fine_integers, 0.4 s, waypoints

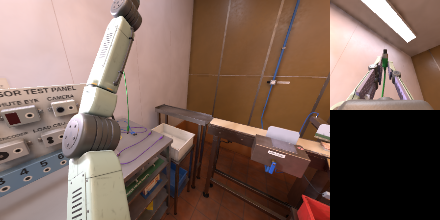R 815 -115 1708, 61 -12 79, -20 -98 0, 13. Base. Head -22 19. Camera 242 -36 1353, 87 -36 -33, -38 -92 0
81532,-11505,170757,9640,-928,27919,1330,0,0,0,-3914,3379

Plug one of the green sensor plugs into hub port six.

81529,-11503,170769,9633,-927,27921,26,-20,16,2,-3914,3379
